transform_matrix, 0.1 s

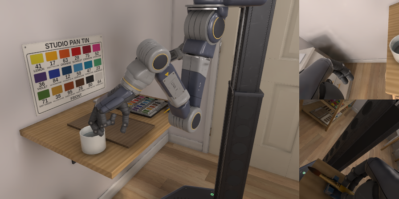R 183 -137 30, 0 -1 -100, -92 40 0, 7, tips 15 35 124, 24 57 126, 6 57 125, -10 40 63, -21 39 57. L 321 441 183, 0 0 -100, -95 -31 0, 44, tips 15 -17 124, 24 -76 125, 7 -77 126, -10 -40 66, -21 -39 59. Base. Camera 117 965 495, 17 -91 -37, -98 -18 0
right matrix: -0.400 -0.917 -0.002 0.183 -0.917 0.400 -0.008 -0.137 0.008 -0.001 -1.000 0.030; gripper: 0.007; thumb: 0.015 0.035 0.124; index: 0.024 0.057 0.126; middle: 0.006 0.057 0.125; ring: -0.010 0.040 0.063; little: -0.021 0.039 0.057
left matrix: 0.306 -0.952 0.000 0.321 -0.952 -0.306 0.001 0.441 -0.001 -0.001 -1.000 0.183; gripper: 0.044; thumb: 0.015 -0.017 0.124; index: 0.024 -0.076 0.125; middle: 0.007 -0.077 0.126; ring: -0.010 -0.040 0.066; little: -0.021 -0.039 0.059
base: 0.000 0.000 0.000

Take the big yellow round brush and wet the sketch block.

right matrix: -0.392 -0.920 0.003 0.182 -0.920 0.392 -0.001 -0.137 0.000 -0.003 -1.000 0.040; gripper: 0.000; thumb: 0.016 0.048 0.119; index: 0.022 0.049 0.122; middle: 0.006 0.050 0.122; ring: -0.010 0.040 0.061; little: -0.020 0.040 0.055
left thumb: 0.016 -0.016 0.124; ring: -0.010 -0.040 0.065; little: -0.021 -0.039 0.060
